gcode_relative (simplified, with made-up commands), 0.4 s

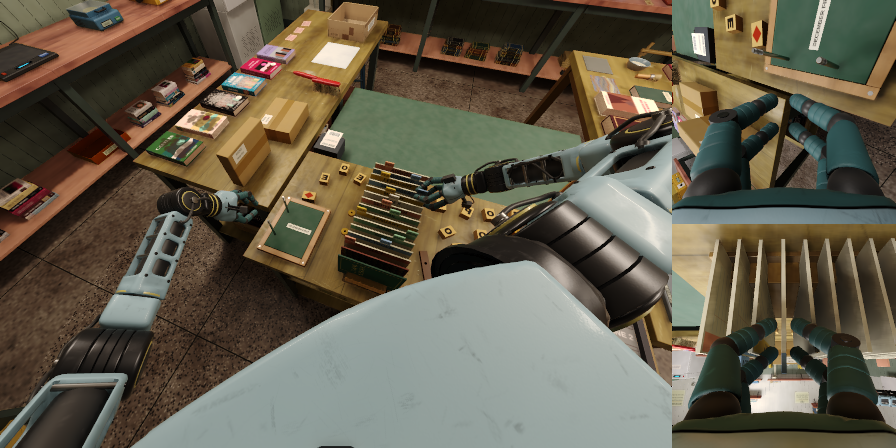R 360 -507 138, 55 45 -70, -63 78 0, 13, tips 19 -14 131, 19 15 131, -19 15 131, -19 -14 131. L 596 1 149, 27 -54 -80, -63 53 -57, 11, tips 19 13 131, 19 -14 131, -19 -14 131, -19 14 131. Base. Head -30 60. Camera 111 -36 738, 43 -25 -87, -50 -87 0

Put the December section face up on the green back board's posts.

T1 G91 G1 X1.8 Y2.3 Z-2.6 A0.0 B0.0 C0.0 S13.0
T2 G91 G1 X0.0 Y0.0 Z0.0 A0.0 B0.0 C0.0 S11.3
